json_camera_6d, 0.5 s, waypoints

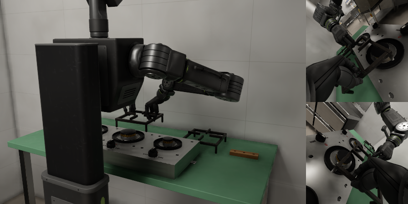R -4 80 1332, 2 97 23, -88 -10 47, 5, tips 13 30 104, 19 48 105, 4 48 105, -8 34 48, -18 34 43. L -127 56 1447, 1 97 23, -88 -10 47, 5, tips 12 -32 105, 19 -49 106, 5 -49 105, -9 -36 47, -18 -35 43. Base. Camera 521, -1 -97 -22
{"right": {"position": [-0.004, 0.080, 1.332], "rotation": [-0.476, 0.210, -0.854, -0.880, -0.095, 0.466], "gripper": 0.005, "thumb": [0.013, 0.030, 0.104], "index": [0.019, 0.048, 0.105], "middle": [0.004, 0.048, 0.105], "ring": [-0.008, 0.034, 0.048], "little": [-0.018, 0.034, 0.043]}, "left": {"position": [-0.127, 0.056, 1.447], "rotation": [-0.476, 0.205, -0.855, -0.879, -0.102, 0.465], "gripper": 0.005, "thumb": [0.012, -0.032, 0.105], "index": [0.019, -0.049, 0.106], "middle": [0.005, -0.049, 0.105], "ring": [-0.009, -0.036, 0.047], "little": [-0.018, -0.035, 0.043]}, "base": [0.000, 0.000, 0.000]}

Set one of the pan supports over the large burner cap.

{"right": {"position": [-0.055, 0.111, 1.265], "rotation": [-0.474, 0.203, -0.857, -0.880, -0.096, 0.464], "gripper": 0.000, "thumb": [0.015, 0.051, 0.095], "index": [0.018, 0.038, 0.101], "middle": [0.004, 0.038, 0.101], "ring": [-0.008, 0.034, 0.047], "little": [-0.018, 0.034, 0.044]}, "left": {"position": [-0.178, 0.088, 1.380], "rotation": [-0.478, 0.196, -0.856, -0.878, -0.101, 0.468], "gripper": 0.000, "thumb": [0.015, -0.056, 0.094], "index": [0.017, -0.036, 0.101], "middle": [0.004, -0.039, 0.101], "ring": [-0.009, -0.036, 0.047], "little": [-0.018, -0.034, 0.044]}, "base": [0.000, 0.000, 0.000]}
